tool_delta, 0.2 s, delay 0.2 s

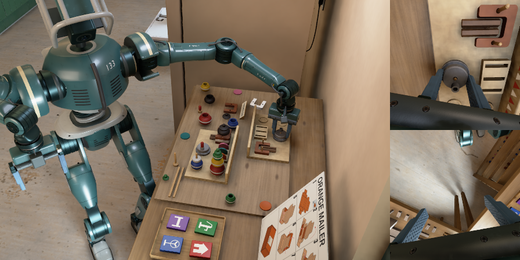R -449 827 775, 0 100 0, 85 0 53, 110. L 322 1034 1192, 0 100 2, -90 -1 44, 45. Base. Camera 1088, -1 65 76, 100 2 0

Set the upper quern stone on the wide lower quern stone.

R500500500 L500500502500500500517 B500500500
